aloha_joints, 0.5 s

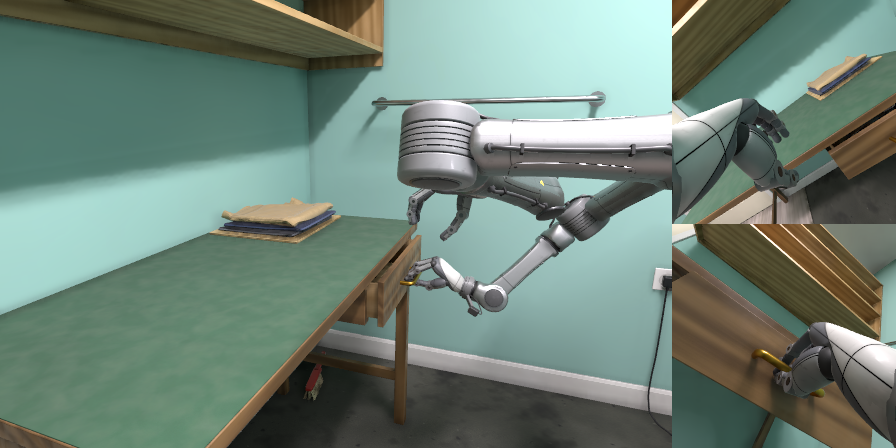R joints 36 46 -78 66 -86 -65 159, 712 -254 697, 93 13 -34, 34 5 94, 0, tips 18 47 132, 24 54 134, 5 47 131, -12 46 128. L joints 87 35 -94 132 24 -108 121, 576 -3 930, 43 4 -90, -90 -9 -44, 54, tips 13 -16 134, 25 -86 135, 7 -86 135, -11 -86 132. Torso joints 611. Base. Camera 294 898 1171, 48 -84 -25, -87 -50 -1
[1.519, 0.613, -1.642, 2.307, 0.419, -1.880, 2.117, 0.52, 0.013, -0.016, 0.134, 0.025, -0.086, 0.135, 0.007, -0.086, 0.135, -0.011, -0.086, 0.132, 0.621, 0.796, -1.369, 1.157, -1.499, -1.133, 2.771, 0.00, 0.018, 0.047, 0.132, 0.024, 0.054, 0.134, 0.005, 0.047, 0.131, -0.012, 0.046, 0.128, 0.611, 0.000, 0.000, 0.000]

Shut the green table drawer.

[1.518, 0.614, -1.643, 2.307, 0.418, -1.878, 2.117, 0.52, 0.013, -0.016, 0.134, 0.025, -0.086, 0.135, 0.007, -0.086, 0.135, -0.011, -0.087, 0.132, 0.641, 0.777, -1.365, 1.124, -1.493, -1.111, 2.780, 0.00, 0.023, 0.083, 0.111, 0.020, 0.034, 0.123, 0.006, 0.044, 0.129, -0.012, 0.047, 0.129, 0.611, 0.000, 0.000, 0.000]
